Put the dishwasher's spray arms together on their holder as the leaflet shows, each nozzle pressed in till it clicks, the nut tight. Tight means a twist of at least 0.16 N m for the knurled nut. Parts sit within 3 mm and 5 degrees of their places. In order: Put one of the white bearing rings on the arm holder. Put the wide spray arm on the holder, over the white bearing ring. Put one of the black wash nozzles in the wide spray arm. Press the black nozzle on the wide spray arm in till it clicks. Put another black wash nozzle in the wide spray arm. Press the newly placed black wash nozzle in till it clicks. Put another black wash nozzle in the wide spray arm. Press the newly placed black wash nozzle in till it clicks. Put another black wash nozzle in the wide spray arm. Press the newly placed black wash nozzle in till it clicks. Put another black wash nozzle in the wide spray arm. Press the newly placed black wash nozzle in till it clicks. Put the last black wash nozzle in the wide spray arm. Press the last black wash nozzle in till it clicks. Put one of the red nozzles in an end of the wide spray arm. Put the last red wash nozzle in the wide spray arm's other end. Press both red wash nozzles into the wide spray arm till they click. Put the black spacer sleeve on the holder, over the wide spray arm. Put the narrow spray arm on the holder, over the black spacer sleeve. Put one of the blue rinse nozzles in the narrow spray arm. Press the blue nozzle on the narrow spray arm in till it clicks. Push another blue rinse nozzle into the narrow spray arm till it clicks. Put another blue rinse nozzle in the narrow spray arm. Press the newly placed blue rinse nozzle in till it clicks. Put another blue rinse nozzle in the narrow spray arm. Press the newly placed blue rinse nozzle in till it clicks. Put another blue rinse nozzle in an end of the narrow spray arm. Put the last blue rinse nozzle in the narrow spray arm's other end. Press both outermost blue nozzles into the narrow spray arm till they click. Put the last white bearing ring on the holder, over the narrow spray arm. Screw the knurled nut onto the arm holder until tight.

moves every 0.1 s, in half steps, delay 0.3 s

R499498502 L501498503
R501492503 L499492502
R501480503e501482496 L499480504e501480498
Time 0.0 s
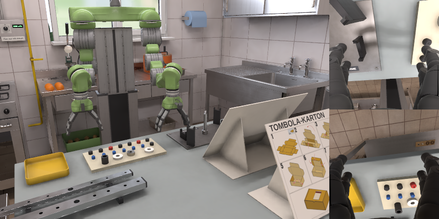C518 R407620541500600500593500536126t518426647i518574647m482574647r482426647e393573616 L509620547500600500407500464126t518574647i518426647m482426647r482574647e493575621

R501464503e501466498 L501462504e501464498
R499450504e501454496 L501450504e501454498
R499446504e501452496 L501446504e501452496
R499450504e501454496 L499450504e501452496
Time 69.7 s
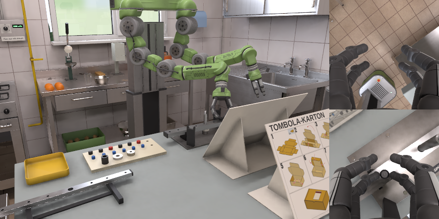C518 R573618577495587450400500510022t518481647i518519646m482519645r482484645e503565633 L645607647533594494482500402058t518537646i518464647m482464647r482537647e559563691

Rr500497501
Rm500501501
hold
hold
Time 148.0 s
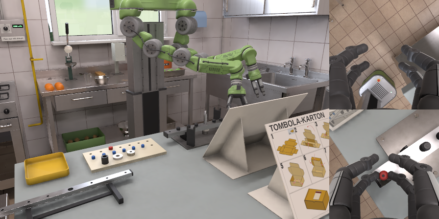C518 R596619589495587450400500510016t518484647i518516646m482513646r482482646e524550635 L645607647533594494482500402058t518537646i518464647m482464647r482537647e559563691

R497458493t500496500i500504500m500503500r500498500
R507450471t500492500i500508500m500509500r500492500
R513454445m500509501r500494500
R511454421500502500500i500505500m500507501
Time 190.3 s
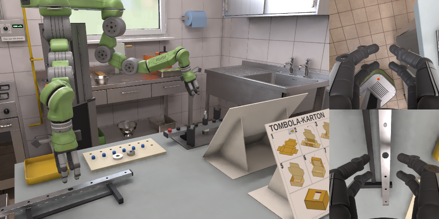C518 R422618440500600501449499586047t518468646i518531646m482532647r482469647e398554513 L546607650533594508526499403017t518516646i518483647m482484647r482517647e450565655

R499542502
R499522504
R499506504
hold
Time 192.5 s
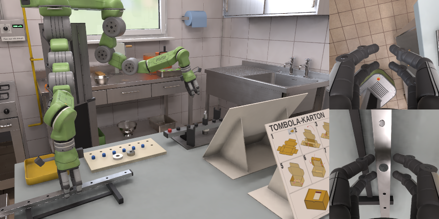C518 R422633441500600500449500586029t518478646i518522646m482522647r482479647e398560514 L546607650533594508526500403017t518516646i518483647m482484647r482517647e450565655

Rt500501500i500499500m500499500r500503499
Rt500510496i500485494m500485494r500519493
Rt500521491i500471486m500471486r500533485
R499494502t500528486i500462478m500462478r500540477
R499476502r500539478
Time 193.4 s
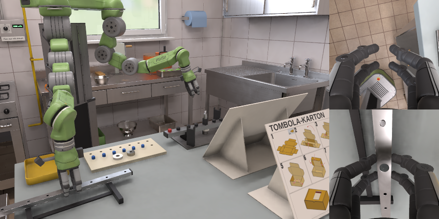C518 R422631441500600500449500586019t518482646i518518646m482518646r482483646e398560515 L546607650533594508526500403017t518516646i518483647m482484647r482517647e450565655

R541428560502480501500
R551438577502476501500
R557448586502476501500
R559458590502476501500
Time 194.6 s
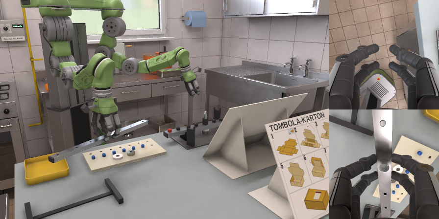C518 R450600482500600499420500560019t518483646i518518646m482518646r482483646e404558543 L546607650533594508526500403017t518516646i518483647m482484647r482517647e450565655

R561484591500480500500m500462478r500537479e516484533
R561486591501482498500e517480531
R560486593503482500500
R560488593503482500500
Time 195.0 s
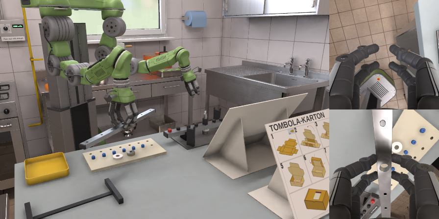C518 R461597499499600500413500549019t518483646i518518646m482518646r482483646e406556549 L546607650533594508526500403017t518516646i518483647m482484647r482517647e450565655

R560488593501482498500
R558492592501484498500
R559492590501486498500
R559494590500486500500
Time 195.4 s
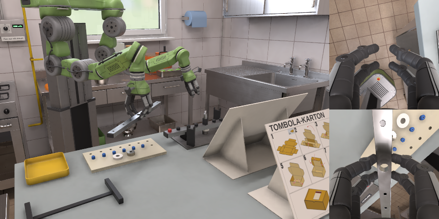C518 R476594521500600500406500535019t518483646i518518646m482518646r482483646e412553557 L546607651533594508526500403017t518516646i518483647m482484647r482517647e450565655

R558496592500486500500
R558500589501490498500
R553500581
R539502563
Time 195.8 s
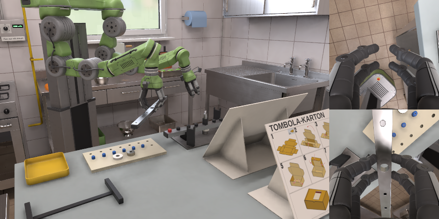C518 R488593538499600500403499526019t518483646i518518646m482518646r482483646e418552561 L546607651533594508526500403017t518516646i518483647m482484647r482517647e450565655

R525502542
R511500520
R501496506
hold
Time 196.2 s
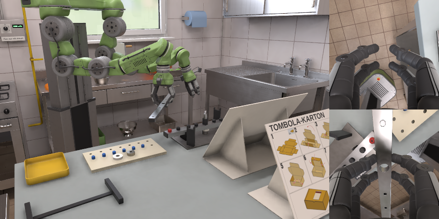C518 R499594555499600500402499522019t518483646i518518646m482518646r482483646e426552566 L546607651533594508526499403017t518516646i518483647m482484647r482517647e450565655

hold
hold
hold
R497498498
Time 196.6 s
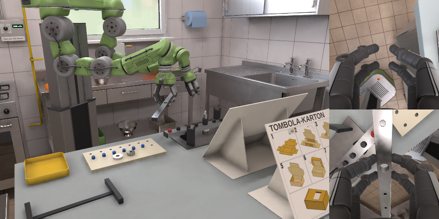C518 R501594558500600500402500522019t518483646i518518646m482518646r482483646e427552567 L546607651533594508526499403017t518516646i518483647m482484647r482517647e450565655

hold
R495498497
hold
hold
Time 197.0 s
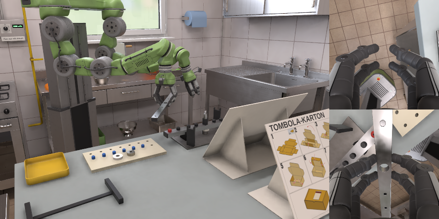C518 R501594558500600500402500522019t518483646i518518646m482518646r482483646e427552567 L546607651533594508526499403017t518516646i518483647m482484647r482517647e450565655

Rr500537480
B500502499
B502507496
B504515492
B506524487
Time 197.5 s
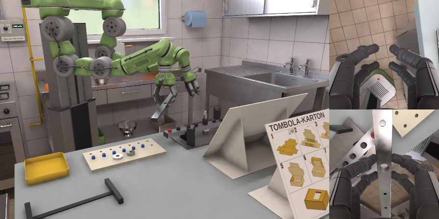C518 R501594557500600500402500522019t518483646i518518646m482518646r482483646e427553567 L546607651533594508526499403017t518516646i518483647m482484647r482517647e450565655

B507532483
B509539480
B510545476
B512550473
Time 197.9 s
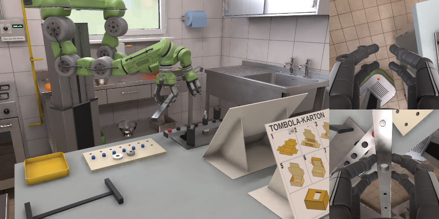C518 R503594558500600500403500525019t518483646i518518646m482518646r482483646e432553572 L551606651534594508523500403017t518516646i518483647m482484647r482517647e458565660

B513555471
B514558469
B515560468
B516560468
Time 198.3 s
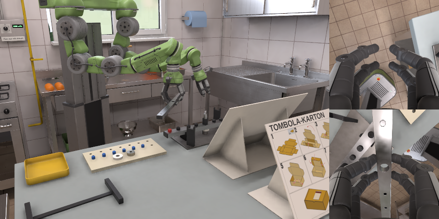C518 R512594565500600500405500531019t518483646i518518646m482518646r482483646e439553581 L565607654534594505517499401017t518516646i518483647m482484647r482517647e470565667

B515561468
B515559468
Ri500462477m500462477 B514557469
B513553471
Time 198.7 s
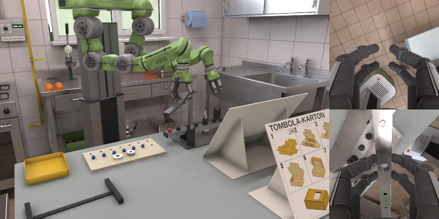C518 R524594572500600500408500539019t518483646i518518646m482518646r482483646e453553594 L585607655534594502507499400017t518516646i518483647m482484647r482517647e492565677

B511548474
B510543478
B509536481
B507529484
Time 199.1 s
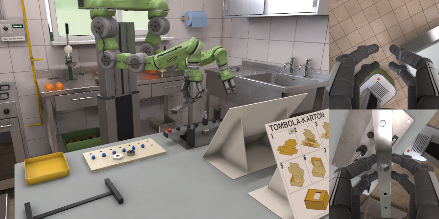C518 R538594578500600500412500548019t518482646i518518646m482518646r482483646e471553608 L607607655534594498497499400017t518516646i518483647m482484647r482517647e519565686

B505521488
B503513493
hold
hold
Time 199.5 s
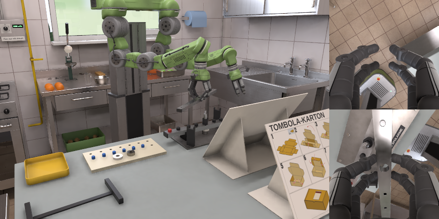C518 R545594580500600500415500553019t518482646i518518646m482518646r482483646e478553613 L618607653534594497492499400017t518516646i518483647m482484647r482517647e529565689

R495496497 B500500500
R502502484
R513514468r500536481
R521524454501500498500
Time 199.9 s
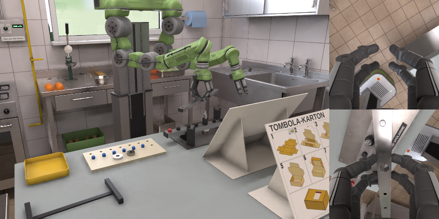C518 R546594580500600500416500554019t518482646i518518646m482518646r482483646e480553614 L620607653534594496491499400017t518516646i518483647m482484647r482517647e532565690

R520528449
R510530463
R501530482
R495530495
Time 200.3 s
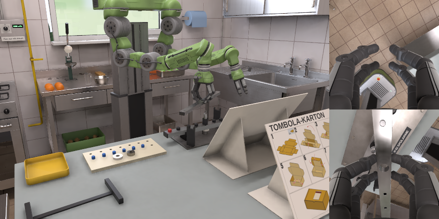C518 R549597574500600500416500554019t518482646i518518646m482518646r482482646e483553610 L620607653534594496491499400017t518516646i518483647m482484647r482517647e532565690

R496530501
R495532503501500498500
R498532501
R498530499
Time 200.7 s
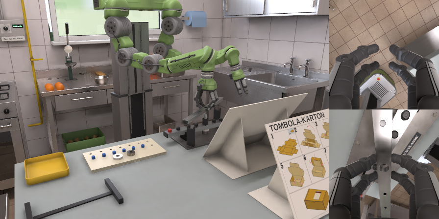C518 R551606568500600501416500554019t518482646i518518646m482518646r482482646e485556608 L620607653534594496491499400017t518516646i518483647m482484647r482517647e532565690

R496528499
R496514501
hold
hold
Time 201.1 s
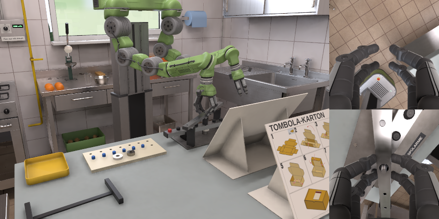C518 R551613569501600501416500554019t518482646i518517646m482518646r482482646e484559608 L621607653534594496491499400017t518516646i518483647m482484647r482517647e532565690

hold
Rt500520491i500471485m500470485r500529487
Rt500507498i500489497m500489497r500510497
Rt500499500i500500501m500501500r500499500
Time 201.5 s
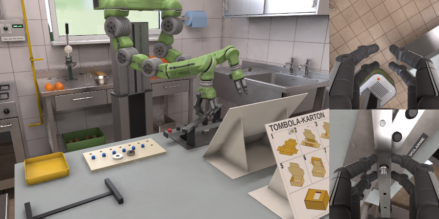C518 R551614569501600501416500554019t518482646i518517646m482517646r482482646e484560608 L621607653534594496491499400017t518516646i518483647m482484647r482517647e532565690

R496494501t500499500i500501500
R496478501t500499499i500501499m500501499r500499499
R496456499t500499499i500502499m500502499r500499499
R494438498498500499500t500498500i500503500m500503500r500497500
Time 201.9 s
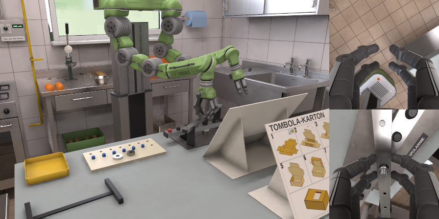C518 R551614569501600501416500554023t518480646i518519647m482519646r482480647e484560608 L621607653534594496491499400017t518516646i518483647m482484647r482517647e532565690

R485434494495498503500t500497501i500504501m500504501
R458448480490492508500r500497501
R427470464482488512500t500498500i500502500r500498500
R409494453478486513500t500499500m500501500
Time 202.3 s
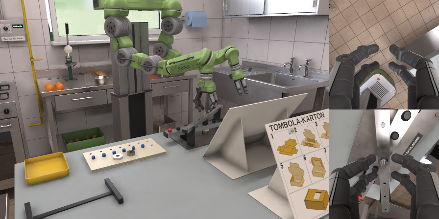C518 R550603568501600499415501553028t518478646i518522646m482522646r482477647e484555608 L621607653534594496491499400017t518516646i518483647m482484647r482517647e532565690

R404508450478486513500i500501500m500501500
R403518451480486513500
R405524452480488511500
R408528451480490511500
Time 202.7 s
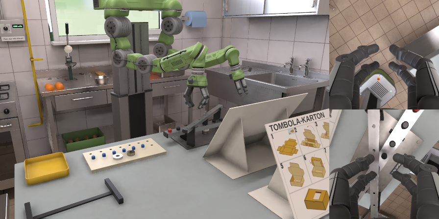C518 R533600559494599485411502545032t518476646i518524646m482524646r482476647e475557611 L621607653534594496491499400017t518516646i518483647m482484647r482517647e532565690

R407530452481490509500
R409534453483488510500
R409538455483490508500
R410540455484492506500
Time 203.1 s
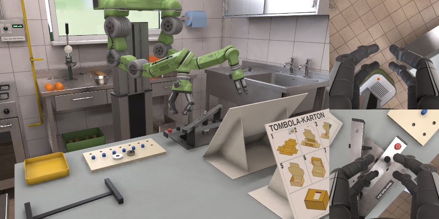C518 R513605548489595471407501537032t518476646i518524646m482524646r482476647e463564615 L620607653534594496491499400017t518516646i518483647m482484647r482517647e532565690

R410542455484492506500
R412544456484492506500
R416548457486492505500
R422552460489494503500
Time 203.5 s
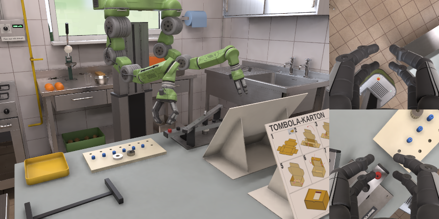C518 R495613537487591460405500530032t518476646i518524646m482524646r482476647e452571619 L620607653534594496491499400017t518516646i518483647m482484647r482517647e532565690

R429550463
R445540473
R463528482
R481516493
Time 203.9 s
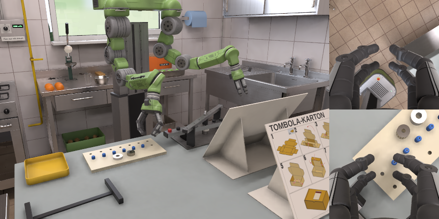C518 R478624528487587453404500526032t518476646i518524646m482524646r482476647e445576623 L620607653534594496491499400017t518516646i518483647m482484647r482517647e532565690

R494504498498500499500
hold
hold
hold
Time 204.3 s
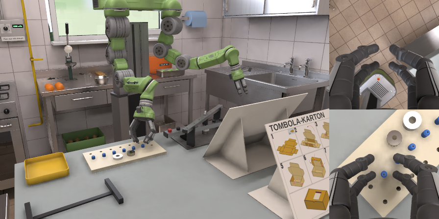C518 R473628525487587452404500526032t518476646i518524646m482524646r482476647e444577623 L620607652534594496491499400017t518516646i518483647m482484647r482517647e532565690

hold
R499500502
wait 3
R499508502t500505500i500495500m500495500r500505500
R499518502
R499520502t500505500i500495500r500505500
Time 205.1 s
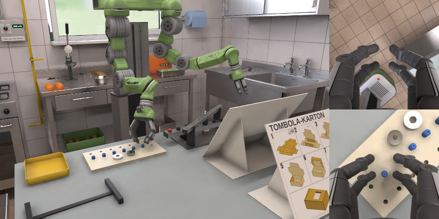C518 R474628526487587452403500526032t518476646i518524646m482524646r482476647e444577623 L620607653534594496491499400017t518516646i518483647m482484647r482517647e532565690

R499514502t500505500i500495500m500495500r500505500
Rt500504500i500495500m500495500r500505500
R498502501t500505500i500495500m500495500r500505500
Rt500504500i500495500m500495500r500505500
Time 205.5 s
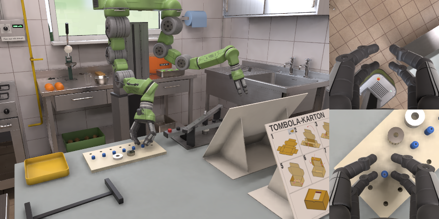C518 R474631526487587452404500526021t518481646i518519647m482519646r482481647e444578623 L620607653534594496491499400017t518516646i518483647m482484647r482517647e532565690

Rt500504500i500495500m500495500r500505500
R498500501t500504500i500495500m500499500r500501500
R498502501t500504500i500495500m500500499
Rt500504500i500495500m500500499r500500499
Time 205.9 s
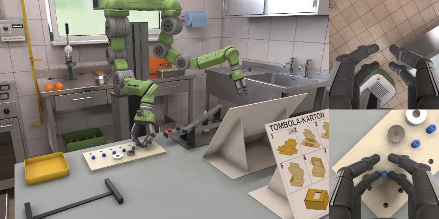C518 R474632526487587452403500526010t518487646i518513647m482514647r482486647e444578624 L620607653534594496491499400017t518516646i518483647m482484647r482517647e532565690

R500504500t500504500i500495500
Rt500501500i500499500r500502500
R498502501t500506497i500490495m500489496r500511496
R498500501t500515492i500477487m500476489r500524489
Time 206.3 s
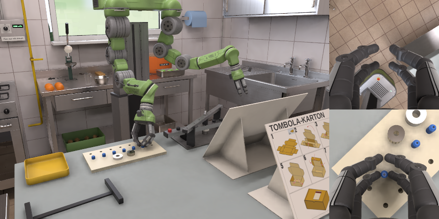C518 R474632526487587452403501526000t518492646i518507647m482515646r482485647e444578624 L620607653534594496491499400017t518516646i518483647m482484647r482517647e532565690

R498496501t500517490i500474484m500473486r500528486
R500480500t500510495i500485492m500483493r500518493
R507462496t500502499i500496498m500493498r500507498
R523444490t500499500i500499499m500496499r500504499
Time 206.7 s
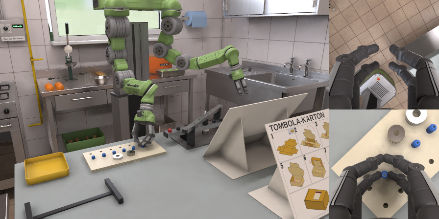C518 R474632526487587452403500526000t518494646i518505646m482513646r482488646e444578623 L620607653534594496491499400017t518516646i518483647m482484647r482517647e532565690

R542432482500498500500i500499499m500496499
R560426483500496500500t500500499
R573424490500494500500
R580428503500494500500
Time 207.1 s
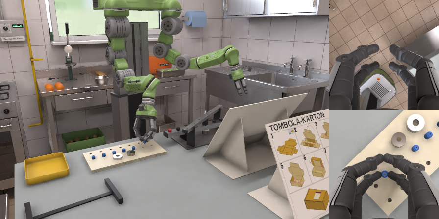C518 R479621524488587452403501526000t518492646i518506646m482514646r482487647e447575620 L620607653534594496491499400017t518516646i518483647m482484647r482517647e532565690

R585434516500494500500t500511495i500485492m500482492r500518492
R588442528500494500500t500520489i500472482m500468482r500531482
R590448536500492500500t500522487i500470479m500466479r500534479e544464489
R590456543502492501500t500514492i500479487m500475487r500525486
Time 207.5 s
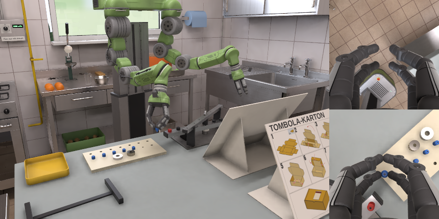C518 R493608523489587451402500522000t518492645i518506645m482514647r482487647e453571614 L620607652534594497491500400017t518516646i518483647m482484647r482517647e532565690

R590460549500492500500t500507496i500489494m500484493r500516493
R589468555500492500500t500499499i500499499m500494498r500506497
R586472558501492498500t500497500i500502501m500497499r500504499
R584478564501492498500i500502500
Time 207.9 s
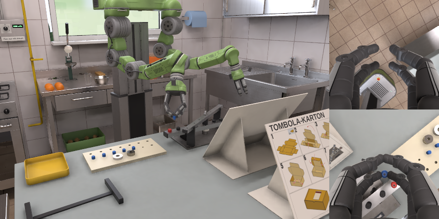C518 R515597532491586450401500516000t518494645i518504645m482513646r482488646e464563612 L620607653534594496491499400017t518516646i518483647m482484647r482517647e532565690

R583482568500492500500i500501500
R580488573500492500500t500510496i500486493m500482492r500519492
R577492574501492498500t500520489i500473483m500469483r500532482
R574498580502492499500t500523486i500469478m500463477r500537476
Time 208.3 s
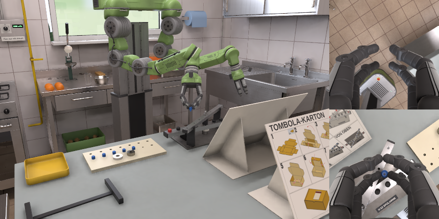C518 R532593544494586450401500511000t518491645i518506645m482514646r482487647e471560614 L621607653534594497491500400017t518516646i518483647m482484647r482517647e532565690

R570502581502492501500t500516491i500477485m500470484r500529483
R566508586501492498500t500509495i500486492m500479490r500520490
R561514589501494498500t500502499i500496498m500489496r500511495
R554522591501494498500t500497501i500504502m500497499r500503499
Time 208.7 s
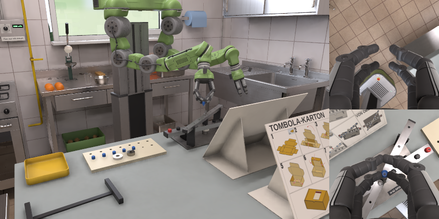C518 R549592560496586450400499506000t518494644i518503643m482513646r482489646e480557618 L621607653534594496491499400017t518516646i518483647m482484647r482517647e532565690

R546526593t500497501
R536532590501496498500i500503501
R527534586t500509495i500487493m500482492r500518491
R515532568t500520489i500473483m500469483r500531482
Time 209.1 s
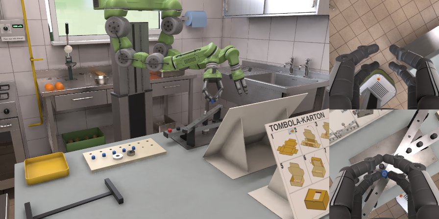C518 R563596581499586449400499501000t518491645i518506645m482514646r482487647e489555627 L621607653534594496491499400017t518516646i518483647m482484647r482517647e532565690

R505522545t500523486i500469478m500463477r500537476
R501510521t500515492i500478486m500471484r500529484
Rt500508495i500487492m500480490r500520490
R498498501t500501499i500497498m500489496r500511496
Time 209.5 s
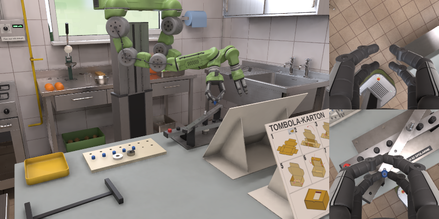C518 R568603596500586449400500500000t518494643i518504643m482512646r482489646e491557633 L621607653534594496491499400017t518516646i518483647m482484647r482517647e532565690

Rt500496501i500504502m500497499r500503499
Rt500496501i500504502
hold
R496498499t500509496i500488493m500482492r500518492
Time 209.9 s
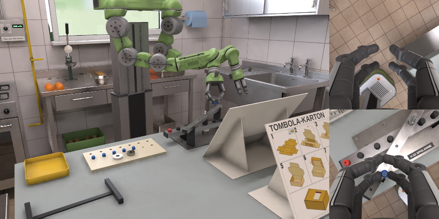C518 R568603597500586450400500500000t518492644i518505644m482513646r482488646e491557633 L621607653534594496491499400017t518516646i518483647m482484647r482517647e532565690

R494498498t500520490i500473483m500469483r500531482
Rt500523487i500470478m500463477r500537476
Rt500515492i500478487m500471484r500529484
Rt500508496i500487493m500480490r500520490
